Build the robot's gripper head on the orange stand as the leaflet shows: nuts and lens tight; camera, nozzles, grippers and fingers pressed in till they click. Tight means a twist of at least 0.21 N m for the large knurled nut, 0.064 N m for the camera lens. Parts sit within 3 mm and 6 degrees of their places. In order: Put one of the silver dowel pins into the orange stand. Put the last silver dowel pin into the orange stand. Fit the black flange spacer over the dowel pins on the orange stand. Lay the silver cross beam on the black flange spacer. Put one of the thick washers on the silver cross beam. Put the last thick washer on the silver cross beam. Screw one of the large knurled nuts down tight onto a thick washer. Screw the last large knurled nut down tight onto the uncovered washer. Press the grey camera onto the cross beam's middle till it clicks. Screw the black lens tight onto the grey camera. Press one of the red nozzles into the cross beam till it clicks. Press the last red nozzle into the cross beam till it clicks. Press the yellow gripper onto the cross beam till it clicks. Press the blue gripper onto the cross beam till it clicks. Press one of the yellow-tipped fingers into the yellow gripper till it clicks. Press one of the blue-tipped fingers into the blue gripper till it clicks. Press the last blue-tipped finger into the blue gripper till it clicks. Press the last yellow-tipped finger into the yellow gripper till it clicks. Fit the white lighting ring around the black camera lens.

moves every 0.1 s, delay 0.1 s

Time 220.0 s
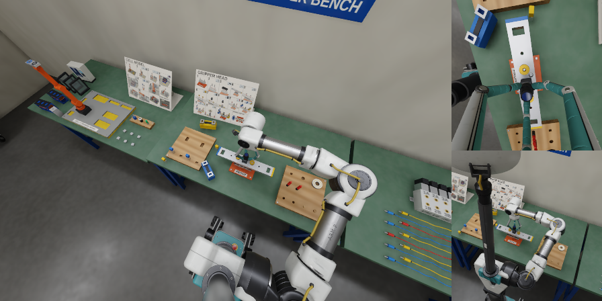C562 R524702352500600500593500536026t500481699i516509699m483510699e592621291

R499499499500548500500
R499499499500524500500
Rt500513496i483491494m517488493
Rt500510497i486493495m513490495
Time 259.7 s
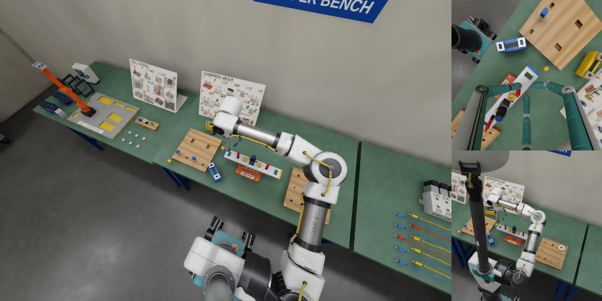C562 R502689361503600503523497597027t500480699i517510700m483510700e571616299

B495553500
B494558500
B494562500
B493566500
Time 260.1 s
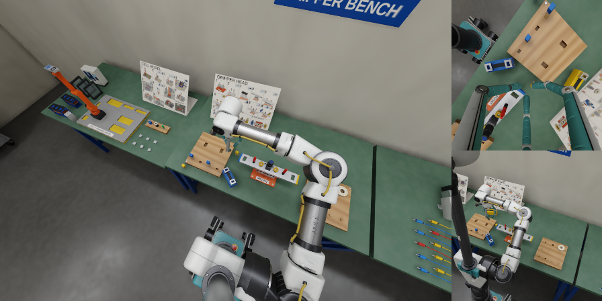C562 R503689361503600503523497597027t500480699i517510700m483510700e572616299

B493569500
B493571500
B493571500
B493570500
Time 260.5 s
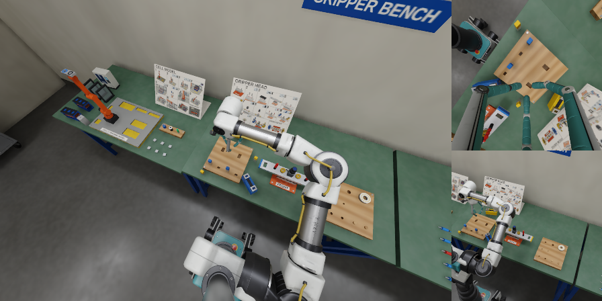C562 R503689361503600503523497597027t500480699i517510700m483510700e574616298

B493569500
B493567500
B493564500
B494561500
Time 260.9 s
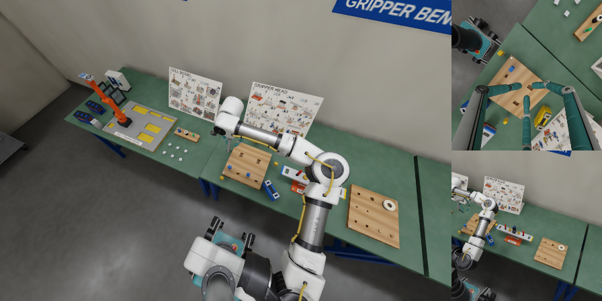C562 R504689360503600503523497597027t500480699i517510700m483510700e576616297

B494556500
B495550500
B496544500
B496537500
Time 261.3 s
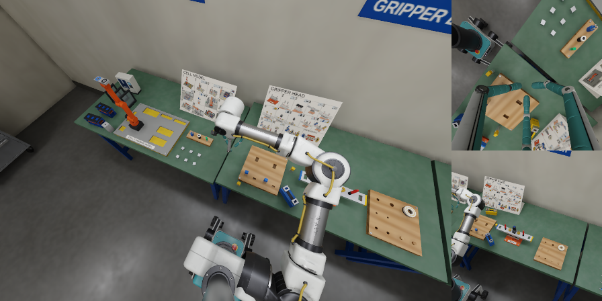C562 R505689360503600503523497597027t500480699i517510700m483510700e576616297

B497530500
B498523500
B498515500
hold
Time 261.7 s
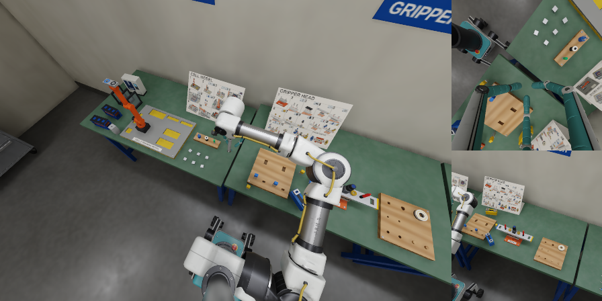C562 R506689360503600503523497597027t500480699i517510700m483510700e575616298

hold
hold
hold
hold
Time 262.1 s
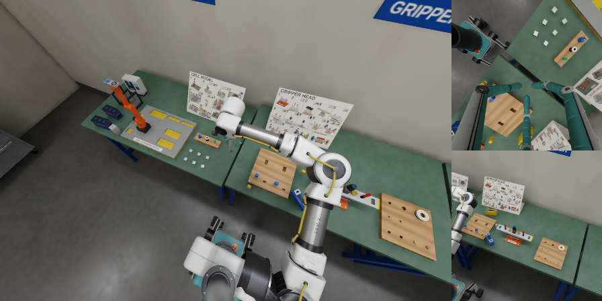C562 R506689360503600503523497597027t500480699i517510700m483510700e574616298

hold
hold
hold
hold
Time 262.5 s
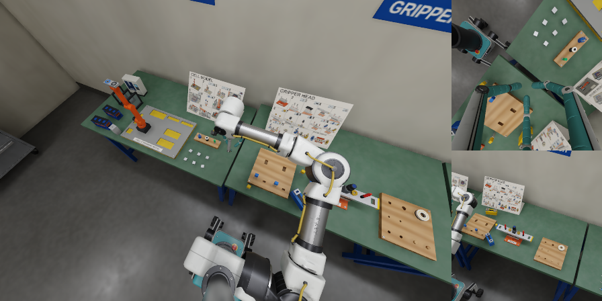C562 R504689360503600503523497597027t500480699i517510700m483510700e572616298

R509499502t500495500i504502500m496502500
R521500506t500490500i509505500m491505500
R535501511500499500500t500485500i513508500m487507500
R545501514t500485500i514508500m486508500
R555502517500498500500t500490500
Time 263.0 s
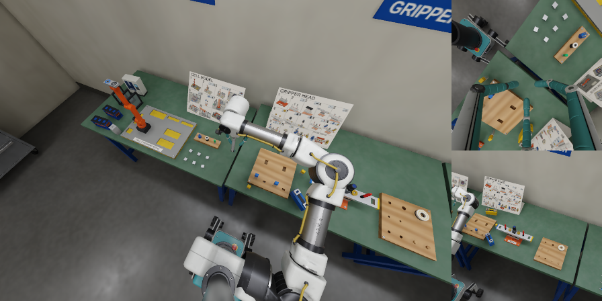C562 R511689362503600503523497597047t500470699i526515700m474515700e577617297

R562503518499498500500e529511489
R566506519499498501500e528511489
R567506520
R567508520500498500500
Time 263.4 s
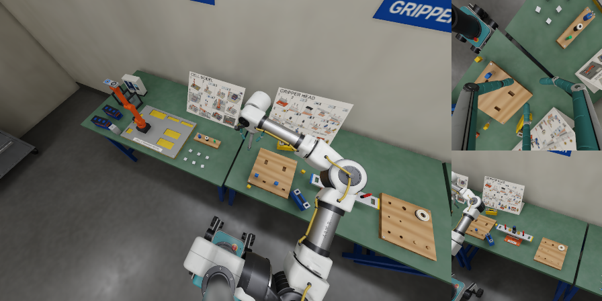C562 R532691368502600502521498598068t500460699i535520700m465520700e587620293

R567509520
R567512520500498500500
R566514520500498500500e510517500
R562517518499498500500e505517502
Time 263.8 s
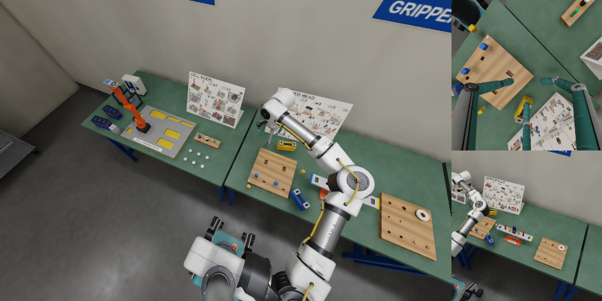C562 R557694376501600501519498598068t500460699i535520700m465520700e594626291

R559518518500498499500e501515504
R552520516500498499500
R546522513
R538525510500499500500
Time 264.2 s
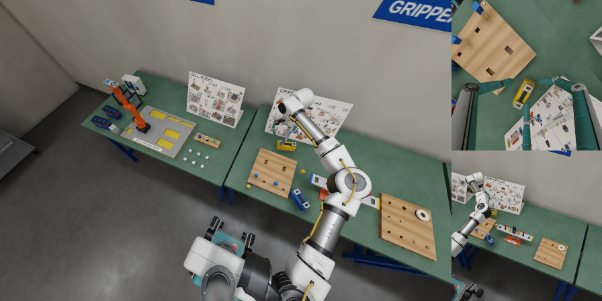C562 R578701383500600500516500599068t500460699i535520700m465520700e595631292

R531526509
R522525507500499499500
R514524505500499499500
R508521502
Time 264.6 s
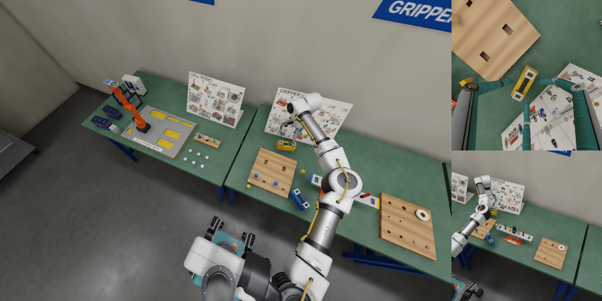C562 R591711387499600500515500599068t500460699i535520700m465520700e594638294

R504517500
R501510499
hold
hold
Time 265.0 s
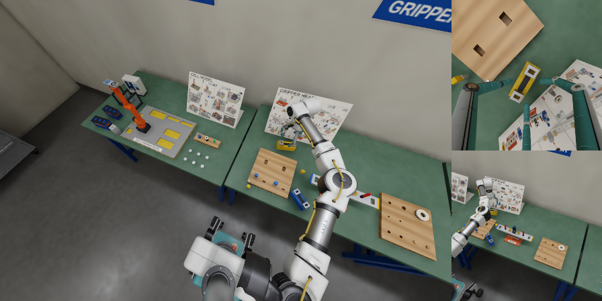C562 R593718388500600500514500599068t500460699i535520700m465520700e593643295

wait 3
R498498499
hold
hold
R498505499500499500500
R499511499
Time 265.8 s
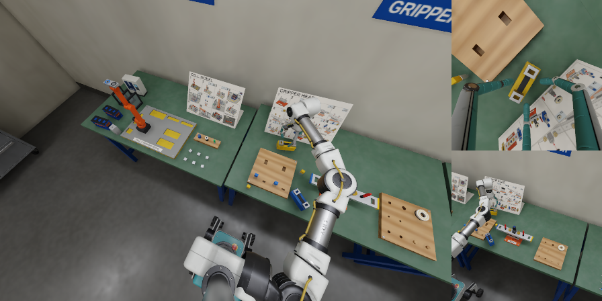C562 R593718388500600500514500599068t500460699i535520700m465520700e594643295

R499517499
R499516499e498508501
R498515498e498506502
R498512499
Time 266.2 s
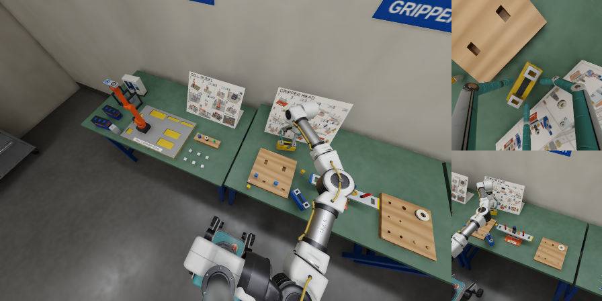C562 R593724388500600500513500599068t500460699i535520700m465520700e594645295

R499510499
R499508499t500503500i497499500m503499500
R499505499t500505500i495498500m505498500
Rt500505500i495497500
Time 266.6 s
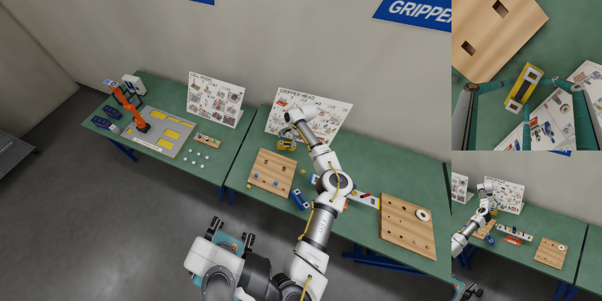C562 R593728387500600500513500599065t500462699i534519700m466519700e593647295

Rt500505500i495497500m504497500
R498499499t500505500i495497500m504497500
Rt500499500i500499500m504497500
Rt500499500m505497500
hold
Rm505496500
Rm505496500
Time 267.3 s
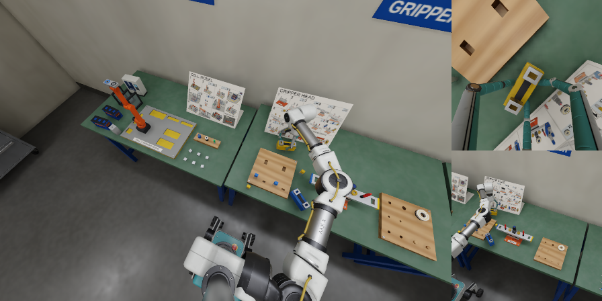C562 R593728388500600500513500599056t500464700i530517700m473517700e593647295

hold
Rm506495499
Rm506495499
Ri499500500m502497499
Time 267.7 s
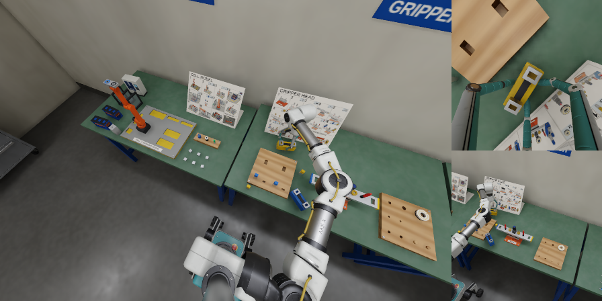C562 R593728388500600500513500599054t500463700i530517700m475516701e593647295

Rt500513497i485491496m514490495
Rt500525493i470483490m528482488
Rt500533490i464478486m537476483
Rt500533490i475479489m529476486
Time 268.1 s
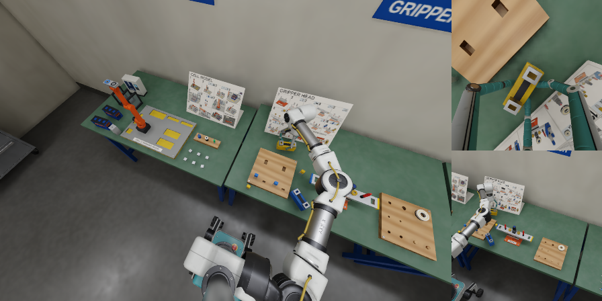C562 R593728388500600500513500599042t500465699i519515698m484514698e593647295

Ri487480493m518473489
Rt500531491i490478493m510473491
Ri491477493m509472492
Ri492477493m508471492
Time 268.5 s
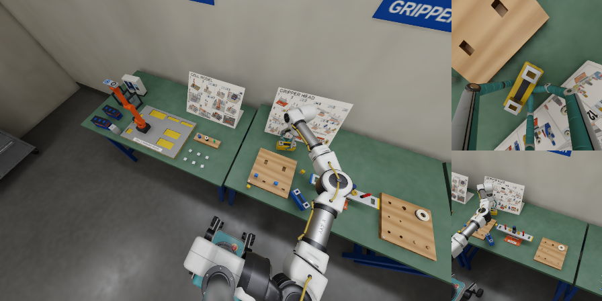C562 R593729388500600500513500599032t500465699i511513696m494514696e593647295

Ri493478493m506471492
hold
R499497498t500534490i494478494m503471492
R499496498i496478495m502471493
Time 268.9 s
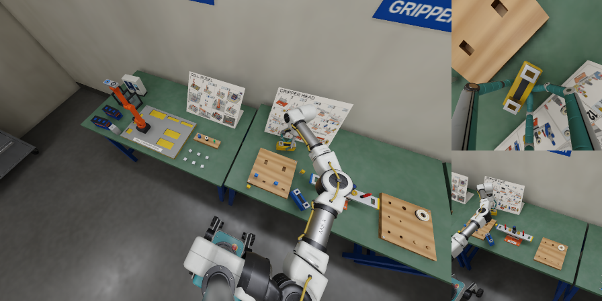C562 R593729387500600500513500599032t500463699i511511696m494512696e594647295

hold
Ri498479495m501471493
Rt500536490i499478495m500472494
hold
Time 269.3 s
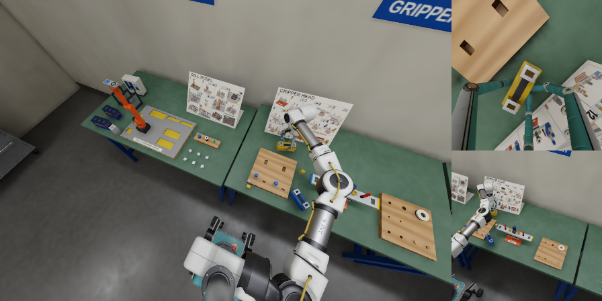C562 R593728387500600500513500599031t500461699i512510696m493510696e594647295

Ri500477495m500473494
R499493498
R499485498500499500500
R501476496500497500500
